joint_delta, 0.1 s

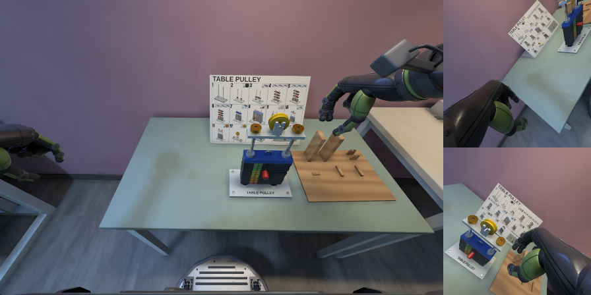R joints 120 74 -85 131 89 -84 55, 381 -246 345, 3 6 -100, 99 10 4, 31, tips 15 24 124, 24 70 125, 6 70 126, -10 40 66, -22 40 59. L joints 59 117 -49 126 117 -55 -14, 311 396 277, 0 -1 -100, -90 43 -1, 23, tips 15 -20 125, 15 -74 125, 6 -43 74, -10 -40 66, -21 -39 60. Torso joints 338. Base. Head 0 49. Camera 98 0 584, 66 0 -75, 0 -100 0

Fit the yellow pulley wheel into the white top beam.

R473636510510540530310501t500500500i500500500m500500500r500500499l500500500 L500500500500499500500499t500500500i500499500m500500500r500500499l500500500 B500500500
